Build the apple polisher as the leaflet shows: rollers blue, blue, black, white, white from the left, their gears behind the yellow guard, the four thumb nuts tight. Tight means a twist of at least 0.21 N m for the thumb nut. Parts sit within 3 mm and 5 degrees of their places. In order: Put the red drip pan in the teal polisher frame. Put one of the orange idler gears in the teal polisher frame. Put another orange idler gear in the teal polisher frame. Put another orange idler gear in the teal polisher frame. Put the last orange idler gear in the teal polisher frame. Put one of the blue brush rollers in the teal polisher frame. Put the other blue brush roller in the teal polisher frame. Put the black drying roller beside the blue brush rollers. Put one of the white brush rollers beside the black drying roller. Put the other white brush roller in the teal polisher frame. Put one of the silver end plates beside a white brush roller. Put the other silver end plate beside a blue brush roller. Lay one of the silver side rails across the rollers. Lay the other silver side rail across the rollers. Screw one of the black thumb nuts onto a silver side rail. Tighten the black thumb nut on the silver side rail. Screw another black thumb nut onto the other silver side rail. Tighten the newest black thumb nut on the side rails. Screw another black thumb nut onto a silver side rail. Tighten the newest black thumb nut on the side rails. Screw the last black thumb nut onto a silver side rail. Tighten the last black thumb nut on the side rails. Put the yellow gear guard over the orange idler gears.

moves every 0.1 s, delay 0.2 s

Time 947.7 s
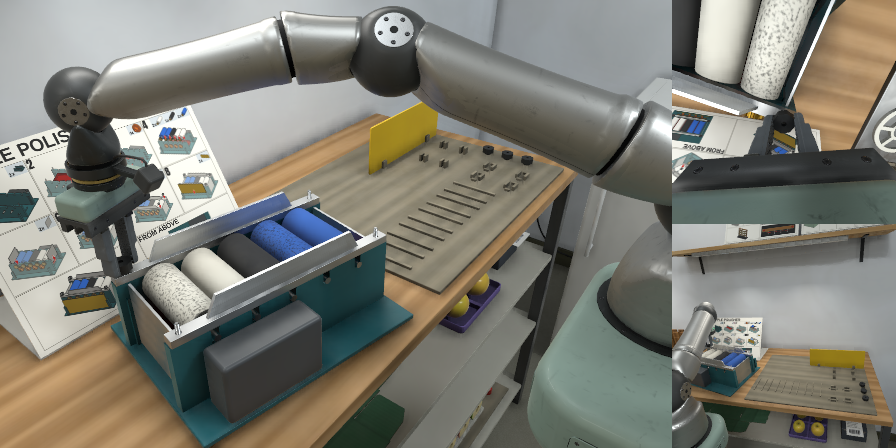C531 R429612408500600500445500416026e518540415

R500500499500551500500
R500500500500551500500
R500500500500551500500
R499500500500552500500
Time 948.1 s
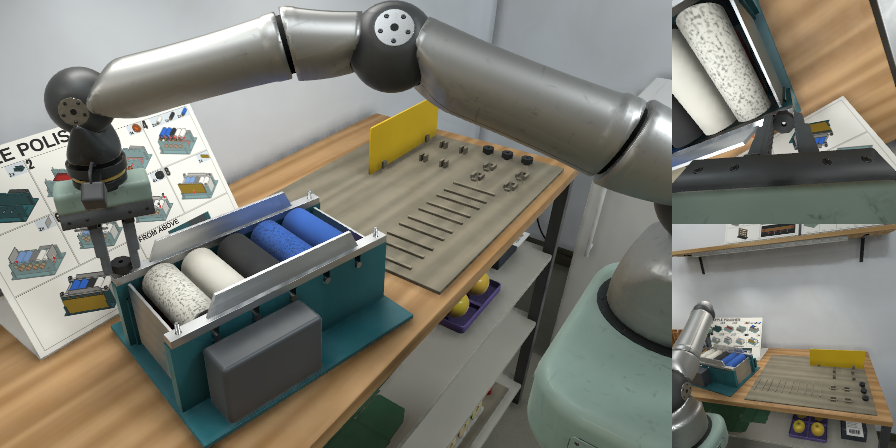C531 R429612408500600500402500479026e518538413

R499500499500552500500
R499500499500551500500
R499500500500551500500
R499500500500551500500
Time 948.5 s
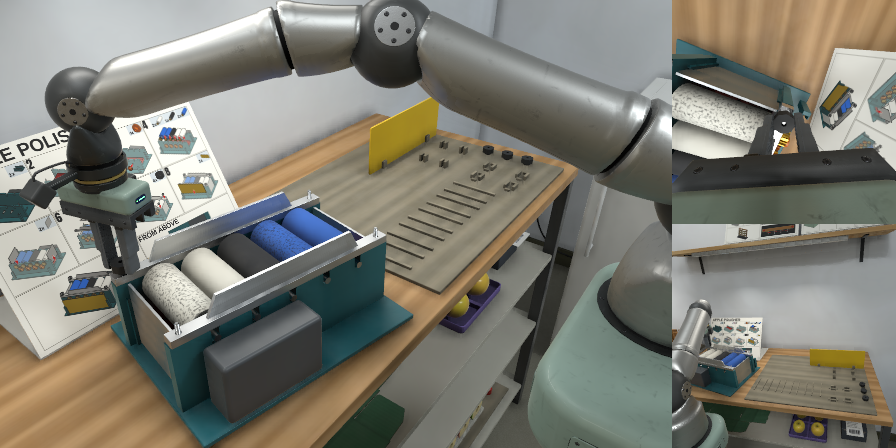C531 R429612408500600500416500554026e518536410

R499500500500551500500e499498495
R499500500500551500500
R499500500500551500500
R499500500500551500500
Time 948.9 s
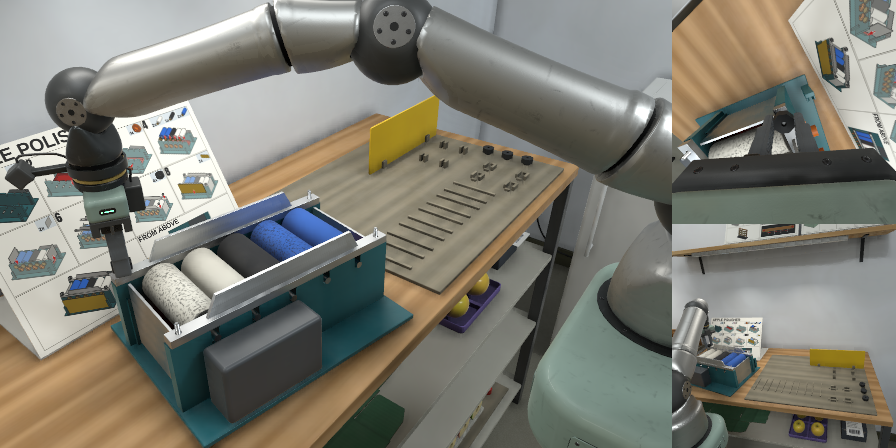C531 R429612407500600500478500598026e518535407

R499500500500551500500
R499500500500552500500
R499500500500552500500
R499500500500551500500
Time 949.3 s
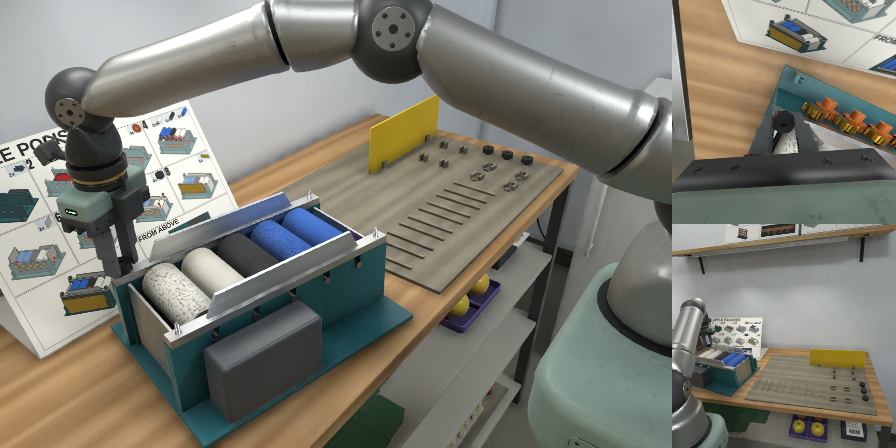C531 R429612407500600500553500585026e517533404

R499500500500551500500
R499500500500551500500e499500495
R499500500500551500500
R499500500500551500500
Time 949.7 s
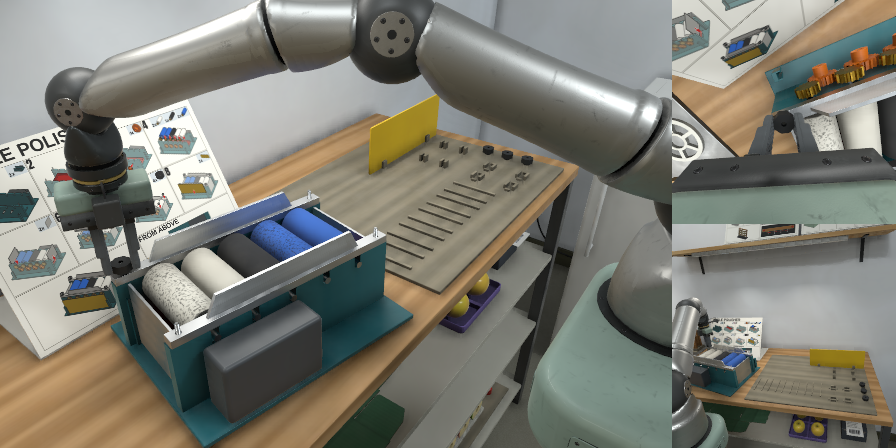C531 R429612407500600500597500523026e517533400

R499500500500552500500
R500500500500552500500
R500500500500550500500
R500500500500534500500
